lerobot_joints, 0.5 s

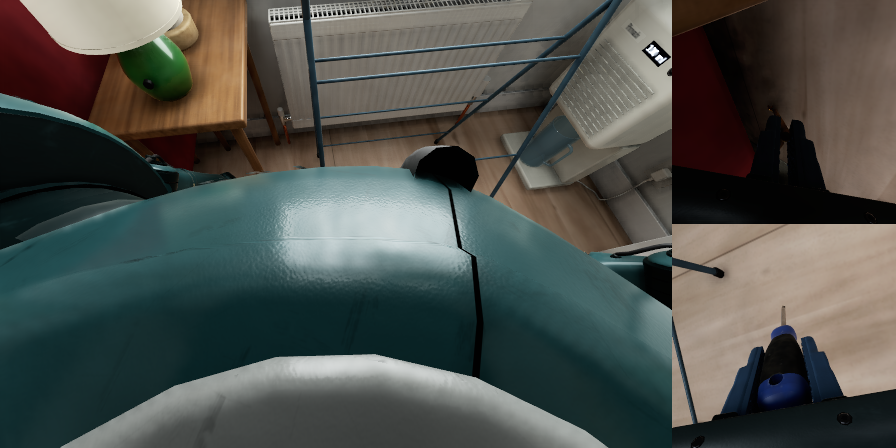R joints 54 38 -126 89 -158 61 -11, 342 -307 206, 30 -36 -88, -92 -36 -16, 33. L joints 30 38 -89 33 -114 68 25, 212 528 160, -56 39 -73, 6 -86 -51, 9. Torso joints 17. Base. Head 18 69. Camera 83 17 918, 34 11 -93, 31 -95 0
{"right_j1.pos": 53.7, "right_j2.pos": 38.0, "right_j3.pos": -125.9, "right_j4.pos": 88.9, "right_j5.pos": -158.2, "right_j6.pos": 61.4, "right_j7.pos": -10.9, "right_grip.pos": 30, "left_j1.pos": 29.9, "left_j2.pos": 37.8, "left_j3.pos": -89.3, "left_j4.pos": 33.3, "left_j5.pos": -113.5, "left_j6.pos": 67.8, "left_j7.pos": 25.5, "left_grip.pos": 8, "t1.pos": 16.6, "forward.pos": 0.0, "left.pos": 0.0, "turn_left.pos": 0.0, "pan.pos": 17.9, "tilt.pos": 68.8}

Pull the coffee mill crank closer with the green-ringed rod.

{"right_j1.pos": 53.7, "right_j2.pos": 38.0, "right_j3.pos": -125.9, "right_j4.pos": 89.0, "right_j5.pos": -158.2, "right_j6.pos": 61.5, "right_j7.pos": -10.9, "right_grip.pos": 0, "left_j1.pos": 29.9, "left_j2.pos": 35.4, "left_j3.pos": -87.0, "left_j4.pos": 27.4, "left_j5.pos": -110.2, "left_j6.pos": 69.3, "left_j7.pos": 25.8, "left_grip.pos": 0, "t1.pos": 16.7, "forward.pos": 0.0, "left.pos": -0.2, "turn_left.pos": 0.0, "pan.pos": 18.0, "tilt.pos": 68.8}
